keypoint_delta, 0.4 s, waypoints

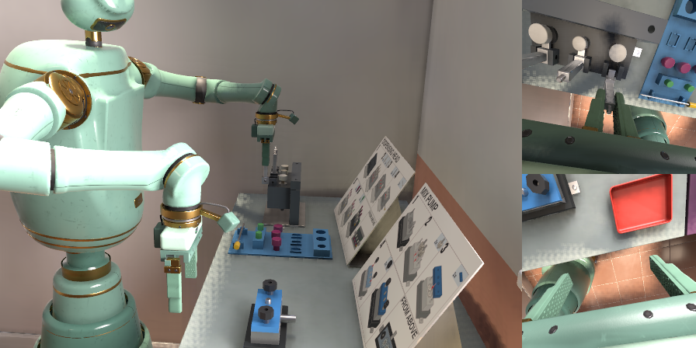R -125 450 824, 0 100 0, -8 0 -100, 110. L 23 429 1597, 0 100 1, -9 1 -100, 13. Base. Camera 1404, 1 28 96, 100 -2 0

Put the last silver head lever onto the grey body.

R500500500 L502500500501499513499499488 B500500500
